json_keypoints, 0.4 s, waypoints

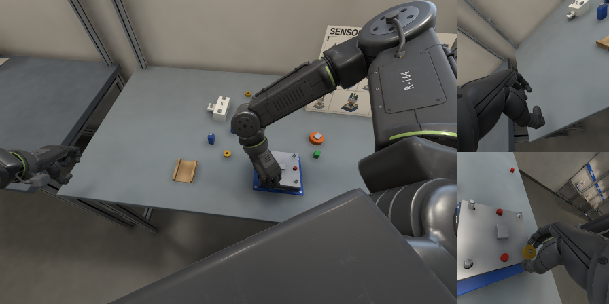R 302 -227 61, 0 1 -100, -96 -29 -1, 33, tips 13 17 104, 20 62 105, 6 63 105, -8 34 55, -18 32 50. L 492 257 132, 0 0 -100, -92 40 0, 20, tips 14 -17 90, 14 -62 92, 5 -36 62, -8 -34 55, -18 -32 50. Base. Head -23 57. Camera 118 -26 584, 50 -21 -84, -39 -92 0
{"right": {"points": [301.6, -227.8, 181.1, 327.5, -219.5, 61.3, 276.9, -234.8, 60.9], "thumb": [12.9, 16.7, 104.3], "index": [20.4, 61.7, 104.8], "middle": [5.6, 62.6, 105.1], "ring": [-8.0, 34.0, 55.2], "little": [-18.1, 32.4, 49.5]}, "left": {"points": [491.6, 257.2, 251.6, 473.6, 265.1, 131.6, 509.9, 249.2, 131.6], "thumb": [13.7, -16.9, 90.1], "index": [13.9, -62.0, 91.6], "middle": [5.3, -36.3, 62.0], "ring": [-8.5, -34.0, 55.2], "little": [-18.0, -32.4, 49.6]}, "base": [0.0, 0.0, 0.000], "head": [-0.399, 0.998]}

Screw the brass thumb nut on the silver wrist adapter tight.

{"right": {"points": [302.3, -228.3, 181.2, 325.3, -215.8, 61.1, 279.1, -241.8, 61.3], "thumb": [13.0, 16.6, 104.3], "middle": [5.6, 62.9, 105.1], "ring": [-8.1, 34.1, 54.5], "little": [-18.0, 33.0, 50.0]}, "left": {"points": [491.3, 256.9, 251.5, 473.1, 265.0, 131.5, 510.0, 248.9, 131.5], "thumb": [13.6, -16.1, 90.6], "index": [14.6, -61.8, 91.3], "middle": [5.3, -36.3, 62.2], "ring": [-8.6, -34.0, 55.0], "little": [-17.5, -32.4, 49.0]}, "base": [0.0, -0.1, 0.000]}
